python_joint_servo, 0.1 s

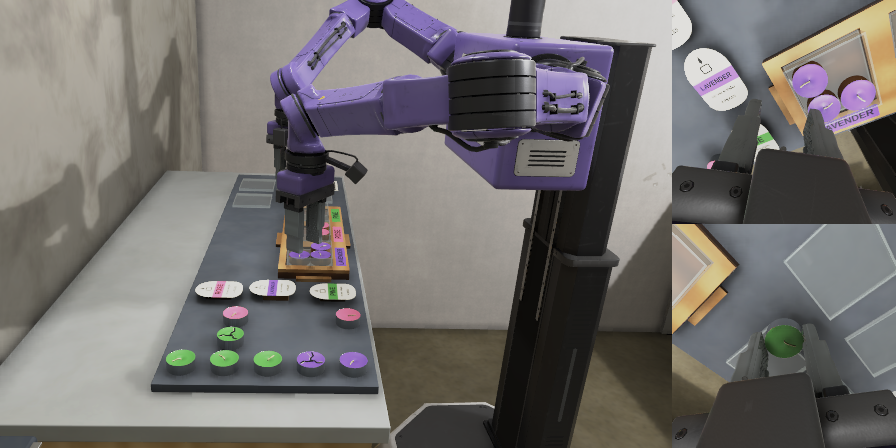R joints 128 40 36 110 -51 -67 12, 473 -213 78, 1 0 -100, 84 -54 0, 35. L joints 103 53 69 115 -60 -92 47, 452 189 83, 0 0 -100, -64 -76 0, 42. Torso joints 737. Base. Camera 493 1081 454, -10 -93 -36, -100 9 4
right.servo_j([2.236, 0.691, 0.635, 1.929, -0.884, -1.168, 0.208])
right.gripper.move(0.035)
left.servo_j([1.794, 0.921, 1.203, 2.005, -1.051, -1.598, 0.829])
left.gripper.move(0.042)
torso.move(0.737)
base.move(0.000, 0.000, 0.000)

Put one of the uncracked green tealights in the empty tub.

right.servo_j([2.252, 0.579, 0.682, 2.004, -0.869, -1.128, 0.347])
right.gripper.move(0.032)
left.servo_j([1.817, 1.137, 1.178, 2.073, -1.067, -1.642, 0.708])
left.gripper.move(0.046)
